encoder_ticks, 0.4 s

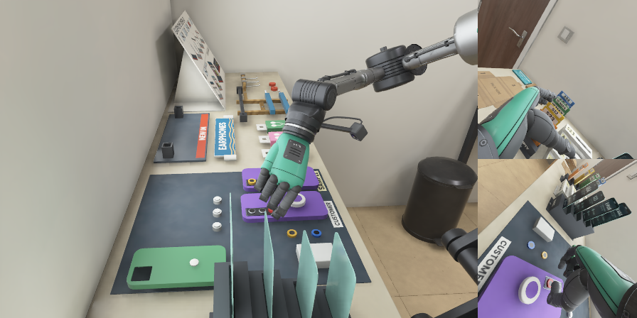R joints 45 50 -50 111 63 -55 -37, 508 -122 30, 34 -9 -94, 24 97 0, 15, tips 17 25 106, 17 68 107, 6 43 74, -10 40 66, -22 39 59. L joints -12 13 58 135 73 -59 49, 397 436 240, 76 -60 -24, -63 -78 -3, 96, tips 15 12 123, 21 -106 124, 4 -106 125, -13 -107 122, -28 -104 102. Torso joints 232. Base. Camera 592 375 431, -3 -86 -51, -100 5 -1
2563,2621,1484,3307,2768,1420,1627,15,17,25,106,17,68,107,6,43,74,-10,40,66,-22,39,59,1906,2196,2710,3580,2875,1373,2608,96,15,12,123,21,-106,124,4,-106,125,-13,-107,122,-28,-104,102,232,0,0,2048

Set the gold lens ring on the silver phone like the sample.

2520,2547,1475,3394,2429,1299,2049,16,17,25,106,17,68,107,6,43,73,-10,40,66,-22,39,59,1906,2196,2710,3579,2875,1373,2608,96,15,12,123,21,-106,124,4,-106,125,-13,-107,122,-28,-104,102,232,0,0,2048
